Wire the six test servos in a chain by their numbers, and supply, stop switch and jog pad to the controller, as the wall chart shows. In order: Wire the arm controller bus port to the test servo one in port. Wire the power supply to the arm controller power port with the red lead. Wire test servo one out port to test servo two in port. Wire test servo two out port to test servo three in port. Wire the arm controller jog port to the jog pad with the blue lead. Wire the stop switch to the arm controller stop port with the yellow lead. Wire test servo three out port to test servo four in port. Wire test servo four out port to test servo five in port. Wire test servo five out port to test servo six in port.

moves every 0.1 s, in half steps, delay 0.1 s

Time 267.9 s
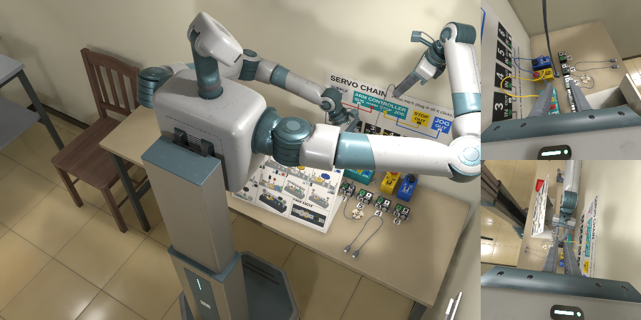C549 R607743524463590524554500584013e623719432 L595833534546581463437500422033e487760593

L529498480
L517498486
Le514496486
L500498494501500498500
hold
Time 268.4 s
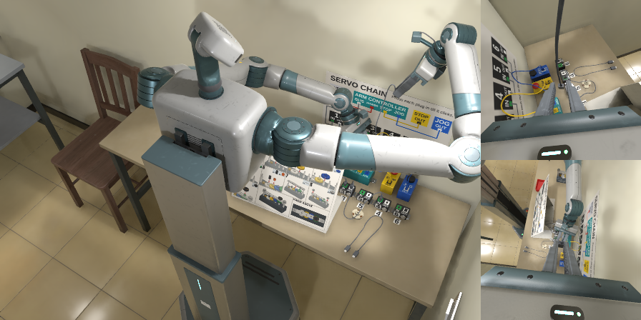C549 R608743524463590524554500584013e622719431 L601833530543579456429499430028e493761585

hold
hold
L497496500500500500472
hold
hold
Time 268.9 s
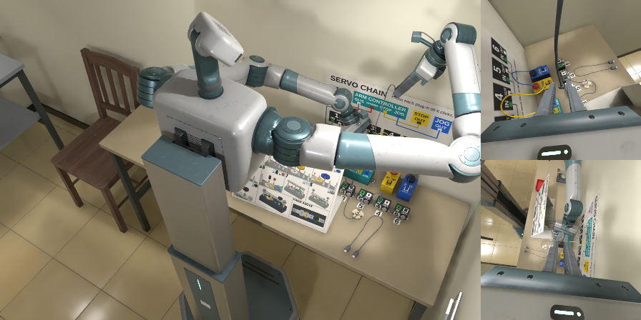C549 R608744524463590524554500584013e622719431 L602833530543579456429500430014e493761585

L496498499
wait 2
R495508496
R496524492
R500546484502500501500 L494502495500498500500
R502568478503500505500 L493508489500496500500
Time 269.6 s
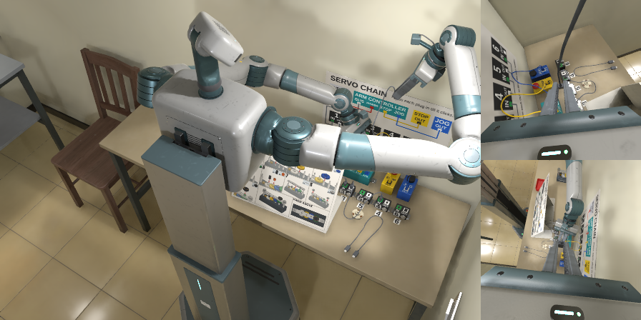C549 R608747523463590524554500584013e622720429 L601833530543579456429499429014e493761585

R503592471505500507500 L490522484502492501500
R505610465505500507500 L490536481502490501500
R506620461505500507500 L487556478503486503500
R506624461505500507500 L485570477502484504500
R506626461505500507500 L484580479502482504500e503538469
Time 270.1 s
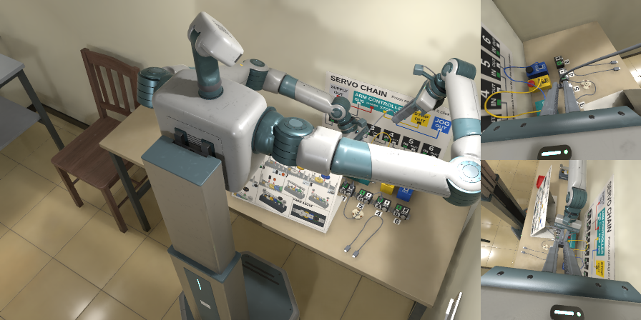C549 R609771516457586527554500584013e617724415 L600843526545580461435499424014e493765583

R506628461505500507500 L485584480502482504500e503540466
R506628461505500507500 L486580483502486501500e503540466
R506628461506502505500 L487574484502490501500
R508626462506502505500 L489560491
R508626460505500507500 L492548494502496501500
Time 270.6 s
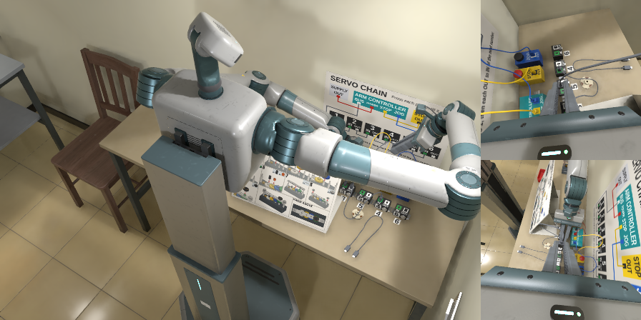C549 R611800508452582531554500584013e614725409 L597860523547582466443498418014e492774576

R508626460505500507500 L495530496
R506628461505500507500 L497518497
R506628461505500507500 L496508499
R507628464503500505500
R509624474503502505500e509552536
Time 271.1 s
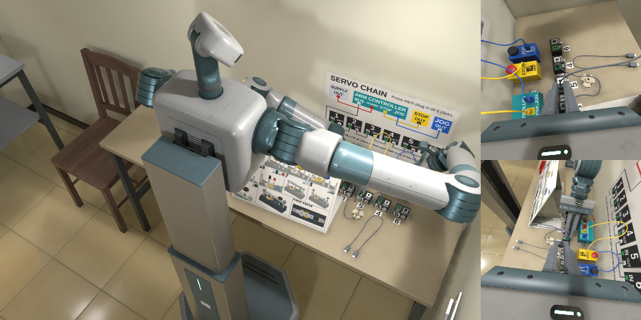C549 R614829499447578533553500585013e615732412 L597865522547582467444499417014e492777574

R512618486503502505500e511560549
R515608507506500505500e511570561
R517600527505500504500e511580574
R515590544505500504500
R514580551
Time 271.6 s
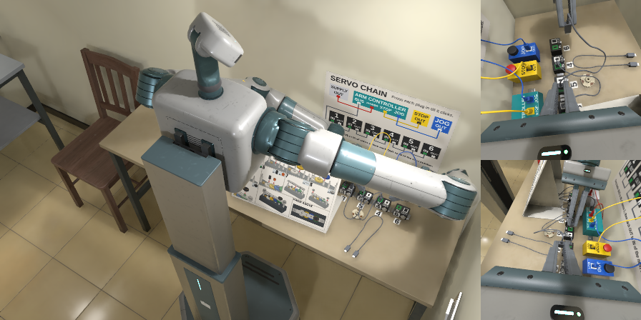C549 R617851500443574536554500584013e617744421 L597865523547582467444499417014e492777574

R510566545502500501500
R506552534
R502534520
R499520510
hold
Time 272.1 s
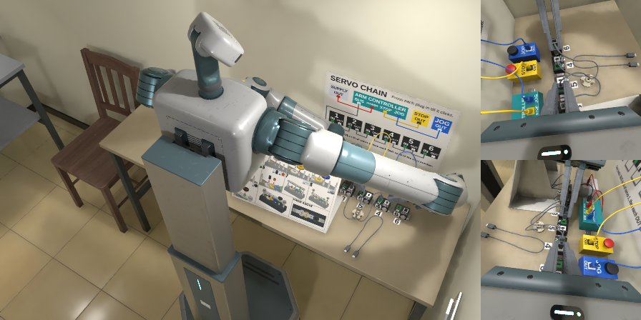C549 R619864508442573537553500584013e617758435 L597865523547582467444499417014e492777574

R497504500
hold
hold
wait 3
R496498499 L498500499
R496502499 L498502499
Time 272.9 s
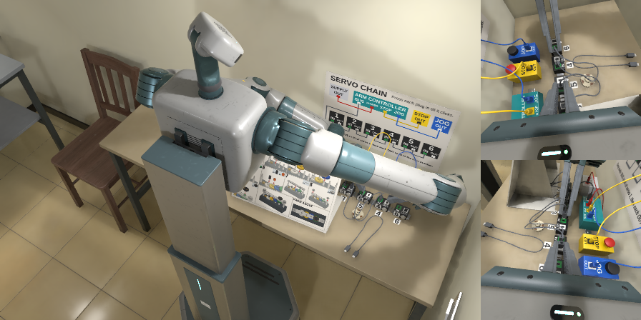C549 R619865509442573537554500584013e616759435 L597865523547582467444499417014e492777574

R494506500 L498506499
R496510502502500501500 L497510500
R496512502 L497512500
R494516500 L497514500
R496518502 L497516500
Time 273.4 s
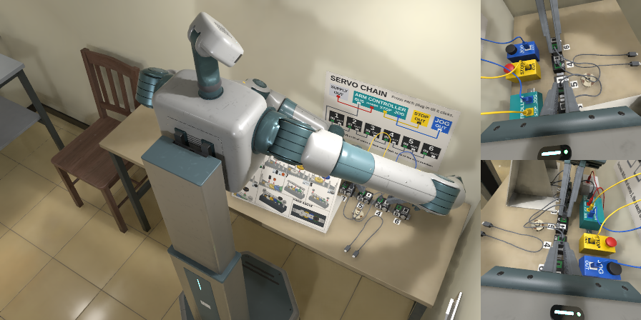C549 R619868509442572537554500584013e616761437 L597868522547582467444499417014e492778572

R496518502 L497518500
R497518500498502499500 L496520499
R497518500 L498522499500498500500
L498516499
R498508499 L498508499
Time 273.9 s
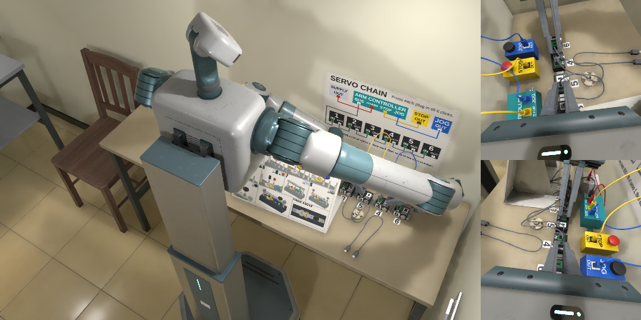C549 R619870509442572538554499584013e615764438 L597870523547582467444499417014e492780570

R498502499 L498504499502500501500
R498498499 L498500499
R498496499
R498494499 L497498500
hold
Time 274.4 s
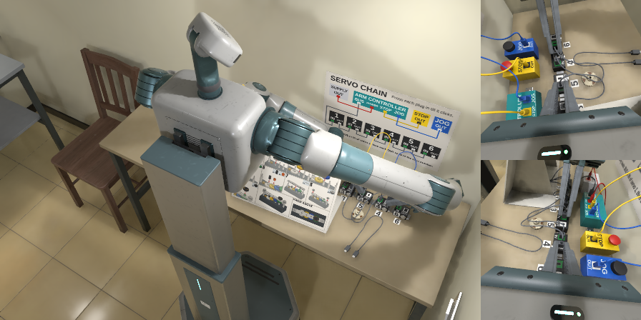C549 R619870509442572538554500584013e615763438 L597870523547582467444499417014e492780571

hold
hold
R498494499500500500514 L497498500500500500515
R498494499500500500509 L497498500500500500509
hold
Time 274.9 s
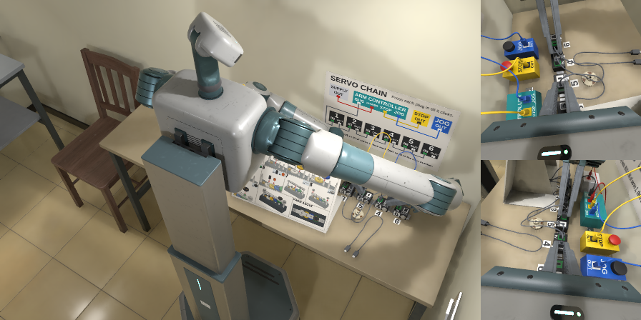C549 R619870509442572538554500584013e615763438 L597870523547582467444499417026e492780571

hold
hold
hold
R497494497 L496494499
R501490496 L493488502
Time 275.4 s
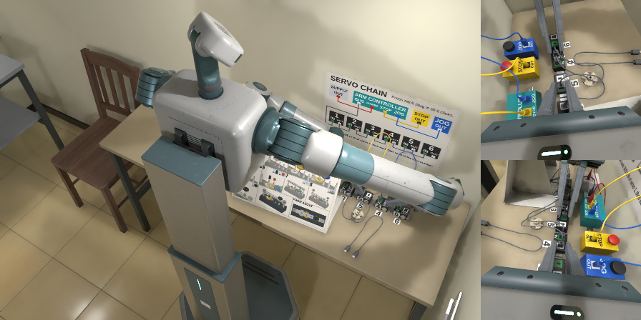C549 R619870509442572538554500584022e615763437 L597870523547582467444499417023e492780571

R506476492 L488476508
R515458489e509474492 L480460517e492474538
R520442485498502496500e514458483 L477440525501498498503
R524432486495504493500 L473418532
R526434488490506487500 L472402537500494500509
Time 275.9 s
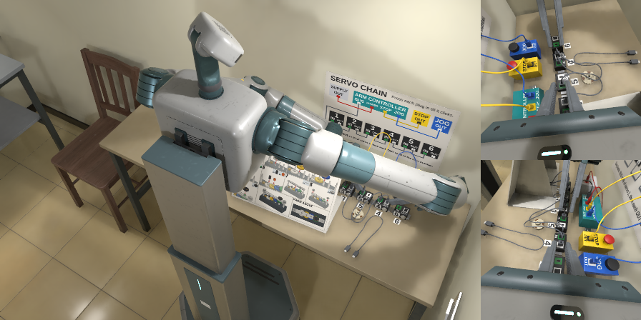C549 R622863507443573537555500584022e617755433 L595863526547582468445499417026e489774580

R525440492487510481500 L474390538500492500500
R523452498484514476503 L474392541500488500513
R519462503479516472500 L474402546498484499500
R516470506476518469500 L474422553498484499509e472456552
R515472507474520468500 L472442558498484499500
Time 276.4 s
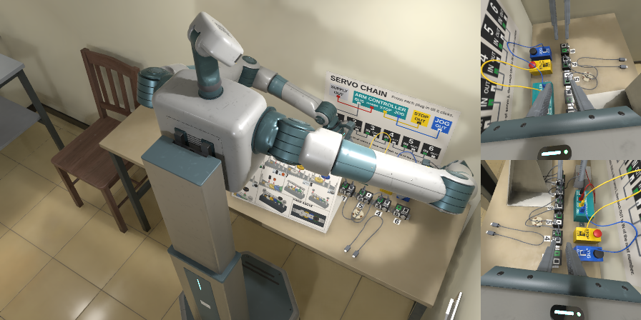C549 R627853506457584533561500579025e618744426 L590842534550582472451500413048e484764593

R515472507473520467500 L474464553500488500503
R515470507473522470500 L477480540500492500500
R515468507472524471503 L484490526
R515466507472528474500
R510464506472530477500
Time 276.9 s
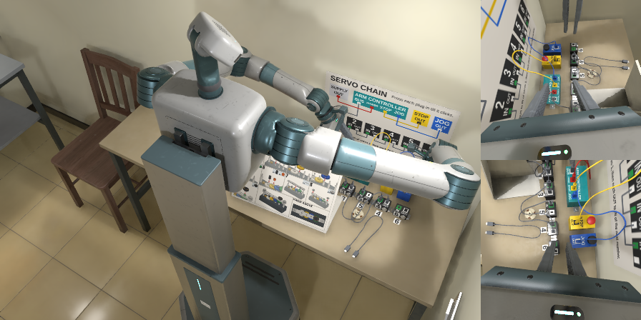C549 R631847507482596519573500569028e619738425 L585834545552582476459500409060e477759601

R503468503473532480500
R490474494473534480500
R476484485473534483500
R464492478473536485503e508506538
R453500471473536488500e508506540
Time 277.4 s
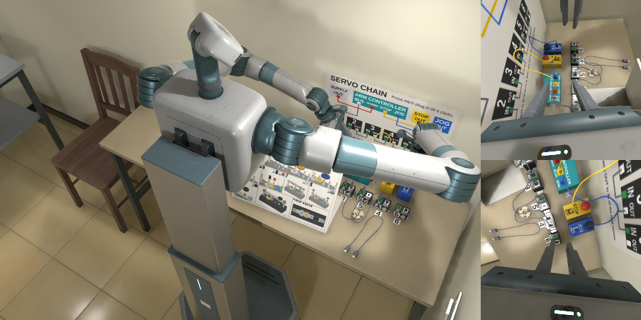C549 R631841507501600498588500547028e621737431 L585835546552582476459500409060e477759601

R449504468472536490500e507512542
R444506464474538491500
R441506464472538493503
R440506466474538494500
R445504469477534496500
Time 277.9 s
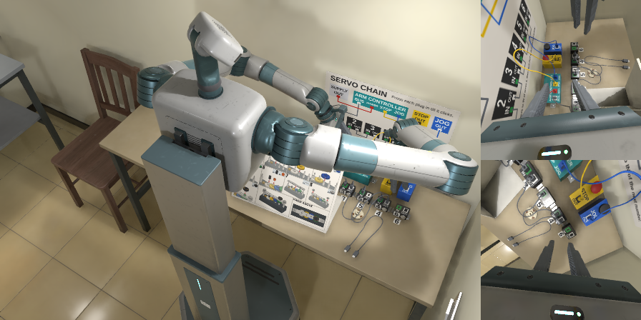C549 R619842500505597478598500520034e622740439 L585835546552582476459500409060e477759601

R451502472478532498500
R460500479483524499500
R470500486487518500500
R481500489
hold
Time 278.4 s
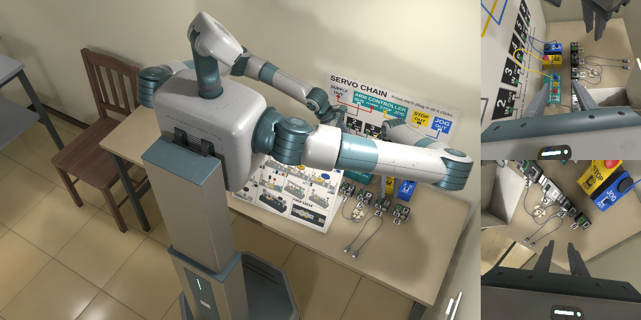C549 R611843495500593464600499500034e622743443 L585835546552582476459500409060e477759601

R494498498499502502500
hold
hold
hold
B500500495
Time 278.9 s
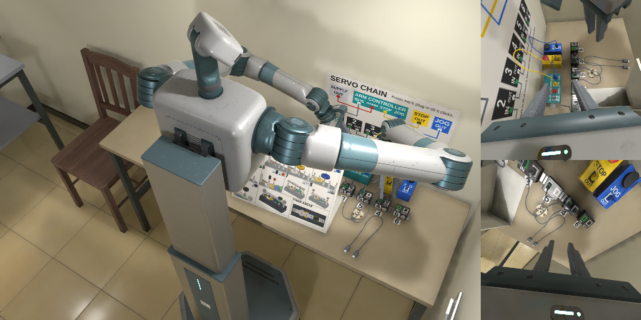C549 R610843495499593463600500499034e622743444 L585835545552582476459500409060e477759601

B500500481
B500500464
L498496496 B500500455
B499500457
B499500470
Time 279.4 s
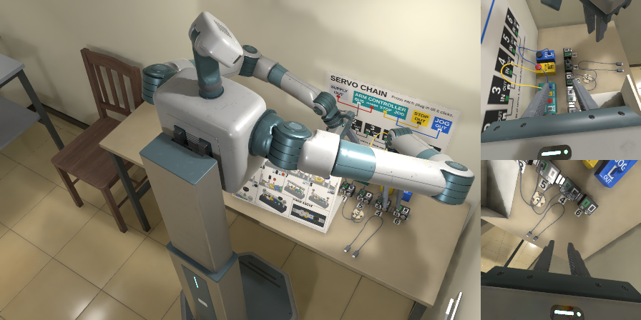C549 R612843478495593464599500488034e617743423 L592834531549582470449500414060e493759598

hold
hold
hold
hold
hold
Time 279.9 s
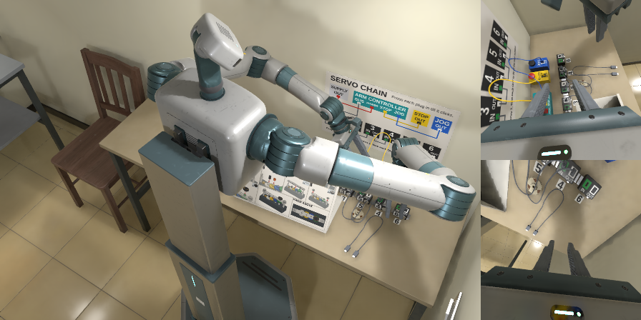C549 R611843473494593464599500484034e616743420 L594834527548582469446500416060e495759597

hold
hold
hold
hold
R492500501497502500503
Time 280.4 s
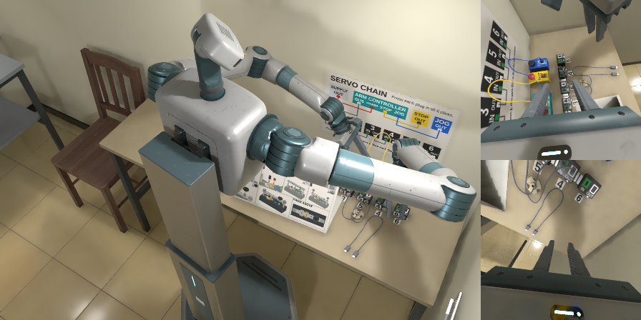C549 R611843472494593464599500484034e616743420 L594834526548582469446500416060e495759597

R487506497494506500500
R475512495487512503500
R465518495482518503500
R454524496475522505500
R446528496471526507500
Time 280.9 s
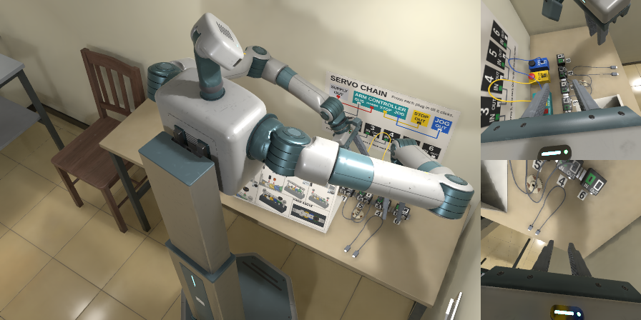C549 R607846472489590457597500476037e617747426 L594834526548582469446500416060e495759597

R439532496468528510500
R437532494467530511504
R434534494468530513500
R434534494469532516500
R434532497470532517500
